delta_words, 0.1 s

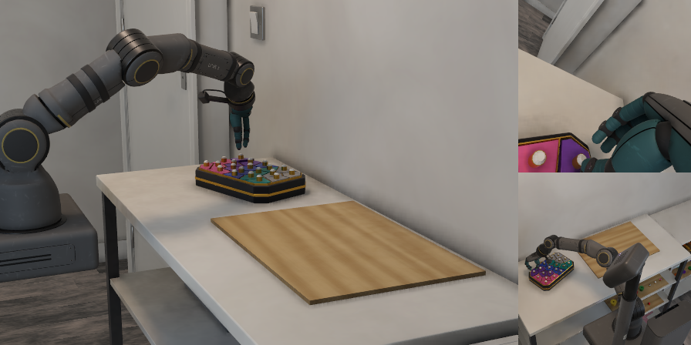R -48 429 1996, 0 100 0, 16 0 99, 17, tips 13 25 105, 18 54 105, 3 55 106. Base. Camera 513, 0 24 97, 100 1 0

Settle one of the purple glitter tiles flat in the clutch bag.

R left 1 down 15 near 1 close 1t500500500i500500500m501500500 B500500500
